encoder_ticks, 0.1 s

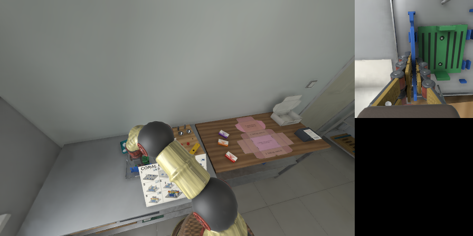R joints -41 33 28 83 0 35 -56, 496 405 934, 0 0 -100, 99 12 0, 5. Torso joints 338. Base. Camera 60 189 1833, 71 -8 -69, -10 -99 0
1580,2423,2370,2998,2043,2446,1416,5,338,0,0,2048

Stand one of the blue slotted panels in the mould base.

1580,2425,2369,2997,2042,2446,1416,15,338,0,0,2048
